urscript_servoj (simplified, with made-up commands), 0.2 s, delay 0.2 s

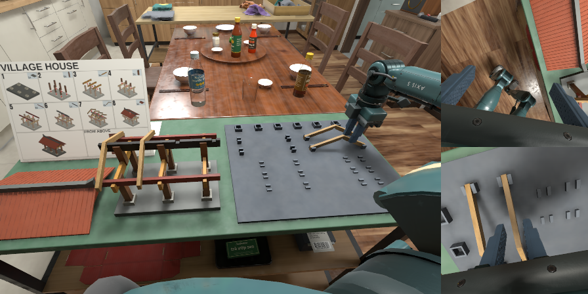R joints 73 81 -84 64 -87 80 -86, 389 -641 63, 0 1 -100, -93 37 0, 26. L joints 129 63 -111 107 -70 98 -103, 410 312 278, 1 1 -100, 58 -82 0, 110. Torso joints 315. Base. Head -26 43. Camera 104 -36 498, 66 -32 -68, -44 -90 0
right: servoj([1.2812, 1.4185, -1.4604, 1.1116, -1.5263, 1.3970, -1.5017])
right: rq_move(195)
left: servoj([2.2577, 1.0941, -1.9456, 1.8627, -1.2201, 1.7173, -1.7921])
left: rq_move(0)
set_torso([0.315])
set_base([0.000, 0.000, 0.0000])
set_head([-0.4517, 0.7507])

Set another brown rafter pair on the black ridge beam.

right: servoj([1.2361, 1.4031, -1.4754, 1.0952, -1.5069, 1.3396, -1.5071])
set_base([0.000, 0.000, -0.0001])
